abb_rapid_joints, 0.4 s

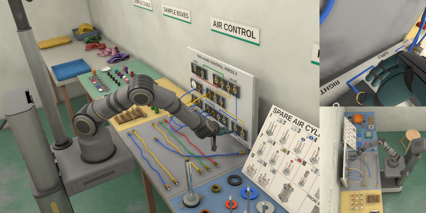R joints 43 55 22 93 -97 -36 -52, 618 -117 84, 92 -13 -37, 0 94 -34, 22, tips 12 22 104, 18 56 106, 3 57 106. Torso joints 580. Base. Camera -82 -1073 881, 33 81 -48, 89 -44 -12
MoveAbsJ [42.8,54.6,21.7,92.7,-96.7,-35.7,-51.6], vmax, fine, tool0;
g_MoveTo 21.9;
Set_thumb [12.5,22.0,104.1];
Set_index [17.6,56.1,105.5];
Set_middle [3.1,57.0,105.5];
Set_torso [580.4];
Set_base [0.0,0.0,0.0];

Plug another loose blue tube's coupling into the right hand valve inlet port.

MoveAbsJ [50.9,63.3,26.9,92.2,-91.9,-45.6,-75.8], vmax, fine, tool0;
g_MoveTo 22.1;
Set_thumb [11.9,22.3,104.2];
Set_index [17.5,56.1,105.5];
Set_middle [3.6,56.6,105.1];
Set_base [0.1,-0.1,0.0];
